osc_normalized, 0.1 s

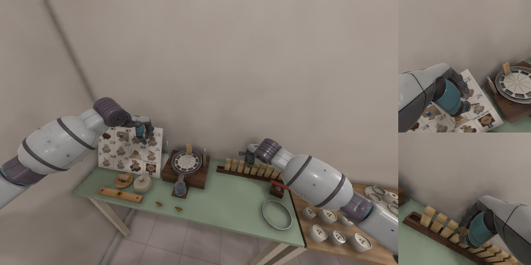R 715 -217 108, 3 0 -100, 99 -12 3, 15, tips 21 40 153, 34 75 155, 9 76 154. L 683 338 263, 1 -1 -100, -99 10 -1, 19, tips 21 -38 153, 33 -77 154, 9 -78 154. Base. Head 6 38. Camera 158 9 743, 78 8 -62, 11 -99 0

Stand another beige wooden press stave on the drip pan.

[0.000, 0.000, 0.000, 0.000, 0.000, 0.000, 0.88, 0.000, 0.007, 0.000, 0.000, -0.012, 0.000, 0.000, -0.011, 0.000, 0.000, 0.000, 0.000, 0.000, 0.000, 0.000, 0.67, 0.000, 0.000, 0.000, 0.000, 0.000, 0.000, 0.000, 0.000, 0.000, 0.000, 0.000, 0.000, 0.000, 0.000]
